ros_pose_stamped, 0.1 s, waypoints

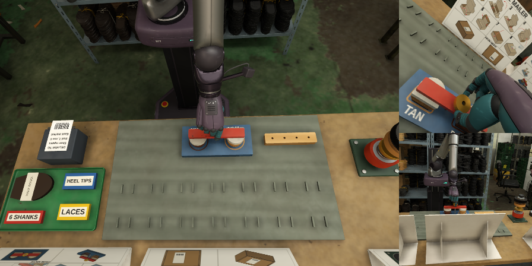R 441 151 968, -1 0 -100, 100 1 -1, 17, tips 17 25 124, 14 69 125, 7 45 62, -10 43 56, -22 42 51. Base. Camera 735 141 1634, -39 -6 -92, 0 100 -7
pose: {position: {x: 0.4407, y: 0.1512, z: 0.9679}, orientation: {x: -0.703, y: -0.712, z: 0.003, w: 0.003}}
gripper: {position: 0.0173}
thumb: {thumb_x: 0.0167, thumb_y: 0.0247, thumb_z: 0.1241}
index: {index_x: 0.0145, index_y: 0.0687, index_z: 0.1253}
middle: {middle_x: 0.0065, middle_y: 0.0453, middle_z: 0.0623}
ring: {ring_x: -0.0099, ring_y: 0.0433, ring_z: 0.0559}
little: {little_x: -0.0220, little_y: 0.0420, little_z: 0.0508}
base: {forward: 0.0000, left: 0.0000, turn_left: 0.000}

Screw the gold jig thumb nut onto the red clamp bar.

pose: {position: {x: 0.4407, y: 0.1501, z: 0.9679}, orientation: {x: -0.737, y: -0.676, z: 0.004, w: -0.001}}
gripper: {position: 0.0029}
thumb: {thumb_x: 0.0162, thumb_y: 0.0407, thumb_z: 0.1196}
index: {index_x: 0.0172, index_y: 0.0503, index_z: 0.1203}
middle: {middle_x: 0.0066, middle_y: 0.0445, middle_z: 0.0630}
ring: {ring_x: -0.0101, ring_y: 0.0431, ring_z: 0.0558}
little: {little_x: -0.0213, little_y: 0.0410, little_z: 0.0515}
base: {forward: -0.0001, left: 0.0003, turn_left: 0.000}
